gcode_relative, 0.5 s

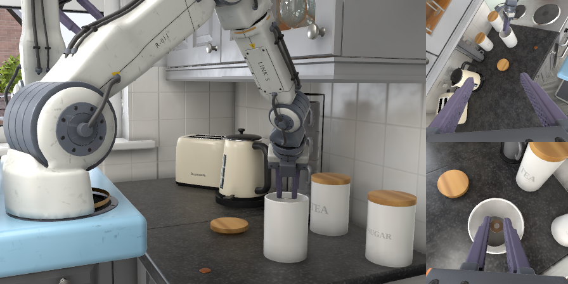R 785 92 1057, 32 50 -80, 84 -55 -1, 22. L 413 397 1433, 66 -32 -68, -71 -57 -41, 80. Camera 232 -764 1310, 39 91 -14, 92 -40 1

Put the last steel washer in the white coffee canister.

T1 G91 G1 X4.7 Y6.9 Z-66.0 A-14.4 B9.1 C-1.3 S19.1
T2 G91 G1 X0.0 Y-0.1 Z0.0
